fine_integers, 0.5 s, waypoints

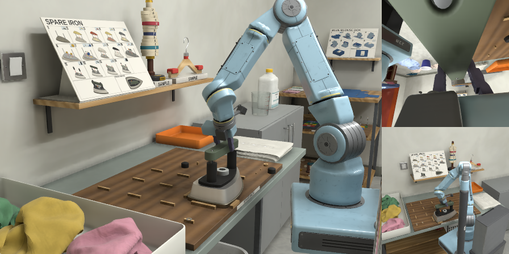R 382 -43 170, -13 -41 -90, 96 -29 -1, 35. Base. Camera 223 1192 513, 22 -95 -22, -97 -23 0
38183,-4273,17034,22754,16983,-5199,3487,0,0,0

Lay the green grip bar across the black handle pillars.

38177,-4239,15806,22753,16988,-5174,2565,4,3,0
